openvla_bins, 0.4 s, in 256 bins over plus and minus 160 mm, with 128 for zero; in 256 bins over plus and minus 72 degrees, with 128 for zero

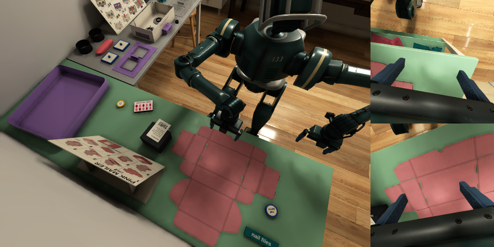R 177 39 853, 4 47 88, 85 45 -27, 110. L 577 100 853, 4 47 88, 85 45 -27, 110. Base. Camera 1720, -4 -47 -88

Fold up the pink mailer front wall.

128 128 128 128 128 128 255 128 128 128 128 128 128 255 132 151 127
